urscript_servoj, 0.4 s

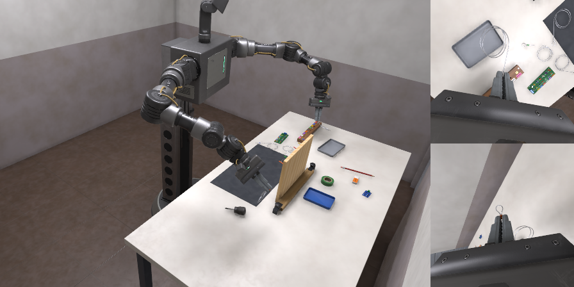R joints 100 74 -118 96 -19 -16 -25, 647 -544 247, 82 1 -57, -44 -62 -65, 3. L joints 89 37 -100 68 -64 12 61, 655 309 157, 15 -26 -95, -89 -45 -2, 3. Torso joints 790. Base. Camera 875 -1486 1031, -37 76 -54, 88 47 6
servoj([1.7540, 1.2933, -2.0590, 1.6688, -0.3290, -0.2725, -0.4351]) # right
rq_move(247) # right
servoj([1.5619, 0.6468, -1.7439, 1.1947, -1.1240, 0.2012, 1.0585]) # left
rq_move(247) # left
set_torso([0.790])
set_base([0.000, 0.000, 0.0000])

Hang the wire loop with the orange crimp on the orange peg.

servoj([1.4858, 1.3076, -2.1445, 2.0416, 0.3178, -0.7107, -1.1479]) # right
rq_move(254) # right
servoj([1.5612, 0.6450, -1.7449, 1.1895, -1.1233, 0.2033, 1.0558]) # left
rq_move(254) # left
